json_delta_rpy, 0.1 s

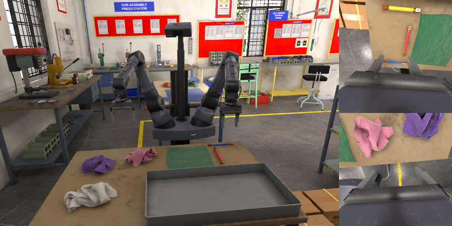R 325 -398 214, 0 0 -100, 0 -100 0, 110. L 447 215 195, 0 0 -100, -2 -100 0, 66. Base. Camera 1583 -213 665, -95 7 -32, 8 100 -3

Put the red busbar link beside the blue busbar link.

{"right": {"position": {"x": -0.1, "y": -0.3, "z": -0.1}}, "left": {"position": {"x": 2.5, "y": -11.7, "z": -17.4}, "grip": 0.54}}
